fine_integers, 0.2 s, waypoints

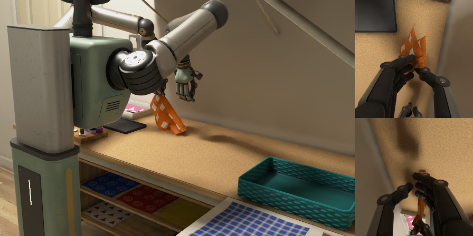R 598 -44 968, 31 -2 -95, -95 7 -31, 4, tips 0 -11 144, 23 6 147, 0 11 146, -23 8 146. L 604 125 966, 31 -1 -95, 95 -7 31, 4, tips 0 11 145, 23 -6 147, 0 -11 147, -23 -5 147. Base. Camera -809 -1030 1373, 77 57 -28, 60 -80 3
59819,-4403,96764,-19852,21274,-3362,363,0,-1069,14433,2303,632,14656,0,1065,14611,-2303,801,14643,60378,12518,96603,21229,19765,3209,356,0,1057,14496,2303,-581,14700,0,-1069,14664,-2303,-545,14716,0,0,0

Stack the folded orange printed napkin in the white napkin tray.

58071,-5162,96574,-19962,21406,-3061,556,0,-1145,14429,2303,132,14655,0,1078,14606,-2303,301,14643,58632,11748,96506,21339,19873,2989,320,0,1099,14512,2303,19,14700,0,-1024,14646,-2303,-116,14707,3,12,-3
